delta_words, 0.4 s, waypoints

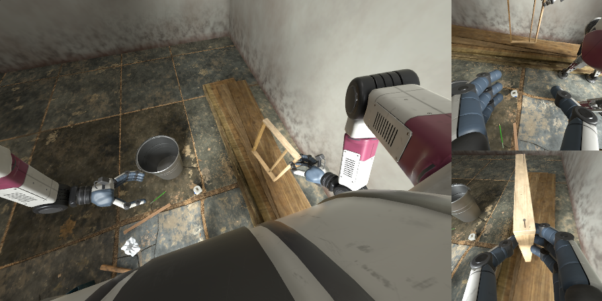R 330 646 284, -38 58 72, 88 -3 48, 22, tips 0 -22 145, 23 10 146, 0 18 145, -23 13 148. L -342 604 148, 78 57 27, 34 -3 -94, 84, tips 0 52 145, 23 -50 147, 0 -50 147, -23 -50 147. Head -17 62. Camera 1136, 0 88 47, 100 0 0

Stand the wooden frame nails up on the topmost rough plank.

R right 30 down 20 away 8 tipaway 1 cw 13 close 15t500532484i500482492m500486495r500477489 L right 0 open 1t500500500i500500500m500500500r500500500 E499500
